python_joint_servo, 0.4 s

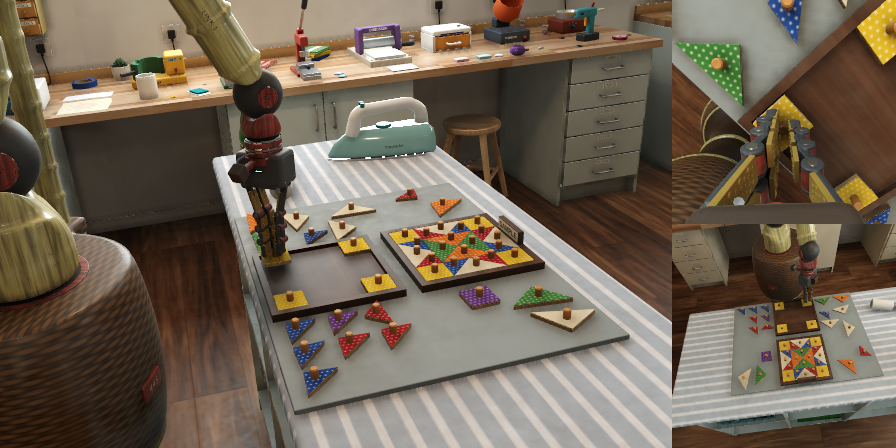R joints -40 2 38 112 0 28 -34, 346 268 55, 0 -1 -100, 96 -26 0, 9. Torso joints 243. Base. Camera 684 -797 597, -19 89 -42, 98 17 -7
arm.servo_j([-0.705, 0.034, 0.668, 1.960, -0.007, 0.485, -0.592])
arm.gripper.move(0.009)
torso.move(0.243)
base.move(0.000, 0.000, 0.000)

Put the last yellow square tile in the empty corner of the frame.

arm.servo_j([-0.711, 0.043, 0.681, 1.959, -0.007, 0.461, -0.585])
arm.gripper.move(0.000)
